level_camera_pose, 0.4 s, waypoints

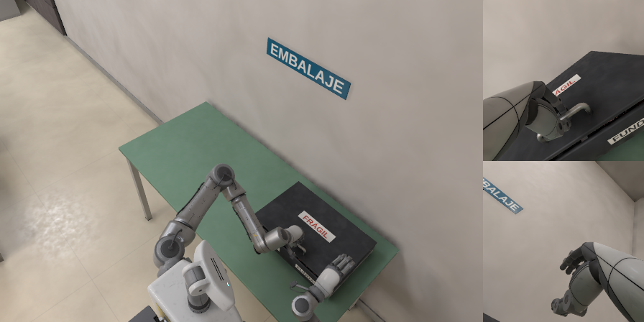R 416 1274 610, 71 41 58, 32 -91 26, 59, tips 12 13 134, 25 88 136, 7 88 136, -11 89 132. L 283 1456 798, 10 99 9, -73 14 -67, 0, tips 18 -45 133, 25 -57 135, 7 -54 135, -11 -60 131. Base. Camera 1603, 2 75 67, 100 -2 0
R604819403571541558532409526059t500500500i500500500m500500500r500500500 L571864449510599509427514433000t500500500i500500500m500500500r500500500 B500500500

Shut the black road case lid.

R604818403571541558532409526059 L569865450511599510427515433000t493487494i497514494m500503498r500503498
